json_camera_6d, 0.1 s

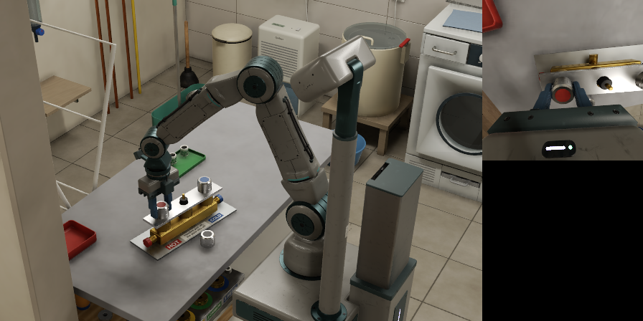R -225 138 2116, 0 84 55, 69 -40 61, 41. Base. Camera 1387, 0 -84 -55
{"arm": {"position": [-0.225, 0.138, 2.116], "rotation": [-0.725, -0.375, 0.578, 0.689, -0.398, 0.606], "gripper": 0.041}, "base": [0.000, 0.000, 0.000]}

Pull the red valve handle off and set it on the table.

{"arm": {"position": [-0.225, 0.136, 2.115], "rotation": [-0.725, -0.375, 0.578, 0.689, -0.398, 0.606], "gripper": 0.031}, "base": [0.000, 0.000, 0.000]}
